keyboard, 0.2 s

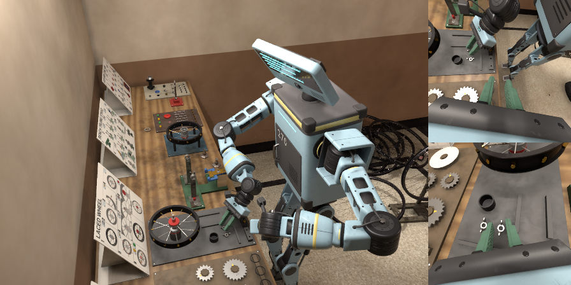R 31 1142 998, -56 74 -37, -56 0 83, 26. L 168 988 847, 0 79 61, 100 1 -2, 23. Base. Camera 1166, -1 58 82, 100 1 0

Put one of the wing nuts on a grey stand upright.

R> f5
